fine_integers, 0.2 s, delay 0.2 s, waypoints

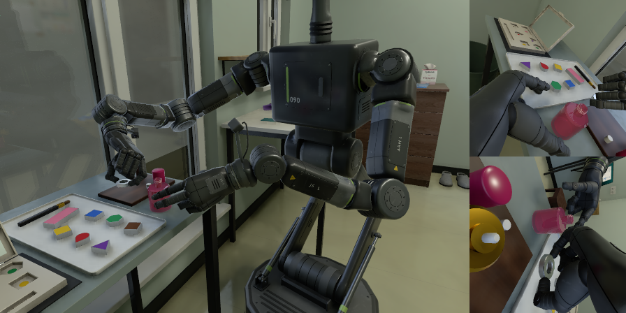R 603 -219 50, 53 18 -83, -33 95 0, 20, tips 17 23 106, 17 72 107, 6 44 66, -10 41 60, -21 40 54. L 548 -63 63, 9 -89 -46, -99 -10 0, 95, tips 15 9 124, 24 -100 126, 6 -102 125, -10 -40 66, -22 -39 59. Base. Camera 932 493 369, -69 -65 -32, -68 73 -2
60346,-21890,5043,-4209,25112,1295,1954,1687,2317,10600,1690,7170,10717,621,4373,6638,-963,4073,5967,-2142,3982,5368,54764,-6269,6311,16405,-14826,10064,9473,1505,867,12408,2373,-9966,12626,589,-10245,12546,-1010,-4017,6625,-2168,-3896,5946,0,0,0

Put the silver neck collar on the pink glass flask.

56965,-14454,9800,1258,25325,-468,1567,1729,2619,10583,1696,6969,10711,621,4461,6733,-974,4020,5942,-2139,4069,5465,54731,-6251,6315,16447,-14790,10030,9448,1510,915,12430,2388,-10201,12548,596,-10316,12581,-1017,-4027,6609,-2109,-3913,6016,8,33,5
